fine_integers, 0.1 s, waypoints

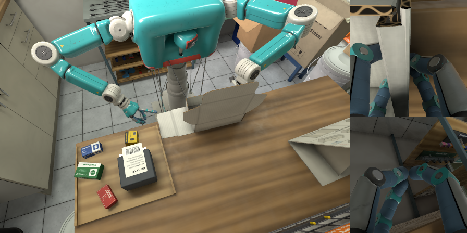R 343 -286 717, 36 49 -80, 24 78 58, 96, tips 0 -10 123, 10 0 123, 0 99 106, -10 0 123. L 478 151 815, 14 0 -99, -67 74 -10, 11, tips 0 5 123, 19 0 119, 0 -19 120, -5 0 122. Base. Camera 840 -234 1488, -51 12 -85, 29 96 -4
34316,-28635,71655,4913,26906,8261,9559,0,-969,12304,1005,0,12307,0,9930,10556,-1032,0,12334,47821,15071,81545,-10885,28061,-822,1064,0,482,12269,1926,0,11860,0,-1922,12017,-533,0,12217,0,0,0

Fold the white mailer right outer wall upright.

36773,-27661,71578,4936,26861,8205,9659,0,-1053,12397,1016,0,12307,0,9955,10472,-1065,0,12352,47663,15075,80827,-10817,28128,-574,0,0,-2113,10172,-357,0,10475,0,690,10222,2868,0,9017,21,-2,1
